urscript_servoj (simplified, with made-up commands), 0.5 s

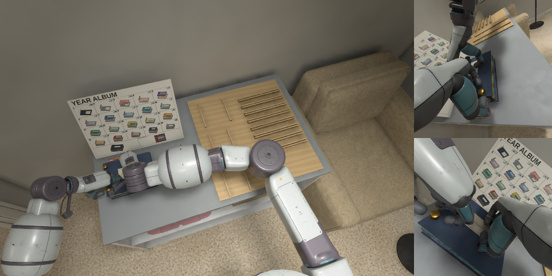R joints 133 -1 -93 84 57 -78 80, 767 318 51, 2 2 -100, 98 18 2, 9, tips 24 38 128, 27 80 131, 9 54 91. L joints 122 75 -79 94 119 -72 -53, 713 433 60, 0 -1 -100, -35 94 -1, 20, tips 24 -30 133, 25 -87 135, 9 -54 92. Torso joints 240. Base. Camera 341 113 1080, 42 -12 -90, -29 -96 0
right: servoj([2.3150, -0.0238, -1.6178, 1.4689, 1.0029, -1.3609, 1.3978])
right: rq_move(236)
right: set_thumb([0.024, 0.038, 0.128])
right: set_index([0.027, 0.080, 0.131])
right: set_middle([0.009, 0.054, 0.091])
left: servoj([2.1330, 1.3050, -1.3779, 1.6448, 2.0709, -1.2521, -0.9328])
left: rq_move(213)
left: set_thumb([0.024, -0.030, 0.133])
left: set_index([0.025, -0.087, 0.135])
left: set_middle([0.009, -0.054, 0.092])
set_torso([0.240])
set_base([0.000, 0.000, 0.0000])

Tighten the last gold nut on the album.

right: servoj([2.3199, -0.0253, -1.6059, 1.4644, 1.0229, -1.3800, 1.3773])
right: rq_move(189)
right: set_thumb([0.024, 0.022, 0.136])
right: set_index([0.023, 0.094, 0.138])
right: set_middle([0.009, 0.054, 0.093])
left: servoj([2.1569, 1.2996, -1.3494, 1.6309, 2.0744, -1.3010, -0.9136])
left: rq_move(212)
left: set_index([0.025, -0.087, 0.134])
left: set_middle([0.009, -0.054, 0.093])
set_base([0.000, 0.000, 0.0001])
